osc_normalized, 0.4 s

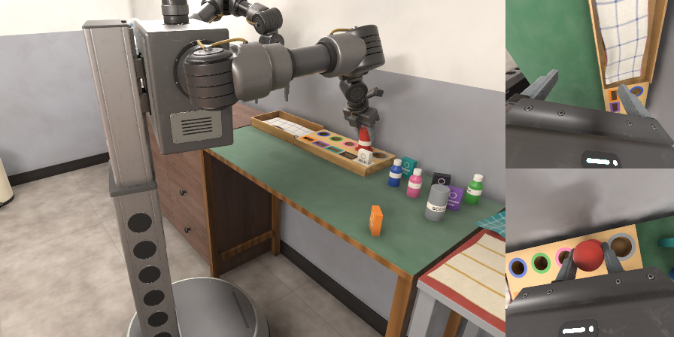R 678 24 84, 45 13 -88, 27 -96 0, 43. L 437 317 167, 0 0 -100, 99 -16 1, 110. Base. Camera -97 -956 547, 30 84 -44, 94 -34 -2

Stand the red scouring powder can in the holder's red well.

[0.001, 0.000, -0.060, 0.000, 0.000, 0.000, 0.26, 0.000, 0.000, 0.000, 0.000, 0.000, 0.000, -1.00, 0.000, 0.000, 0.000]
